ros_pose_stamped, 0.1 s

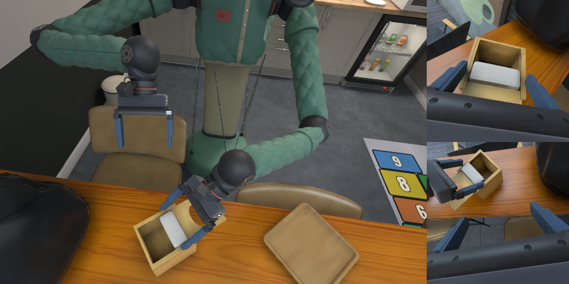R 813 -180 215, 58 10 -81, 16 -99 0, 110. L 969 -74 104, 52 -62 -59, -77 -64 0, 104. Camera 1163 4 669, -64 -2 -77, -12 99 7
right_pose: {position: {x: 0.8127, y: -0.1804, z: 0.2149}, orientation: {x: -0.947, y: -0.077, z: -0.311, w: 0.026}}
right_gripper: {position: 0.1100}
left_pose: {position: {x: 0.9692, y: -0.0740, z: 0.1044}, orientation: {x: 0.808, y: -0.377, z: 0.412, w: 0.190}}
left_gripper: {position: 0.1042}

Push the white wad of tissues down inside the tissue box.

left_pose: {position: {x: 0.9682, y: -0.0735, z: 0.1109}, orientation: {x: 0.816, y: -0.380, z: 0.395, w: 0.184}}
